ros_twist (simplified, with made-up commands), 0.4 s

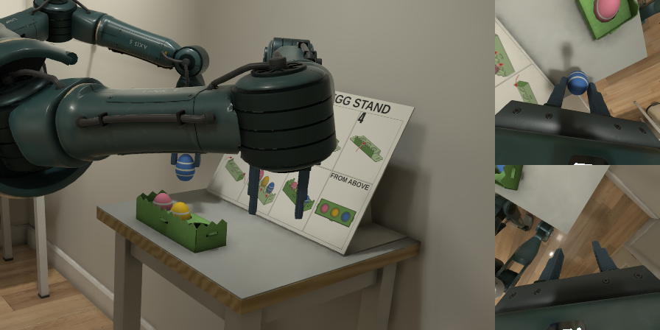R 378 -295 144, 0 0 -100, 72 -69 0, 55. L 516 135 96, 0 1 -100, -72 69 1, 39. Base. Camera -198 -893 421, 63 73 -25, 77 -64 8

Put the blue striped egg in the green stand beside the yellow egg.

right_twist: {linear: {x: -0.001, y: 0.000, z: -0.001}, angular: {x: 0.00, y: 0.00, z: 0.00}}
right_gripper: {position: 0.055}
left_twist: {linear: {x: -0.091, y: -0.183, z: 0.029}, angular: {x: 0.00, y: 0.00, z: 0.00}}
left_gripper: {position: 0.034}
cmd_vel: {linear: {x: 0.000, y: 0.000}, angular: {z: 0.000}}
